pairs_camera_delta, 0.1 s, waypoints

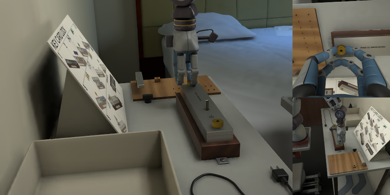R 113 -47 1020, 5 93 36, 7 35 -93, 16, tips 18 -16 145, 18 16 146, -18 4 141, -18 -5 141. Camera 1205, -5 -93 -36

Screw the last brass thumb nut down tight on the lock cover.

position x=+4 y=-4 z=+11 rotation rx=+2.3 ry=+39.5 rz=+15.2 grip=-15 thumb thumb_x=+1 thumb_y=+30 thumb_z=-17 index index_x=+0 index_y=-43 index_z=-28 middle middle_x=+0 middle_y=-30 middle_z=-21 ring ring_x=+0 ring_y=+30 ring_z=-21
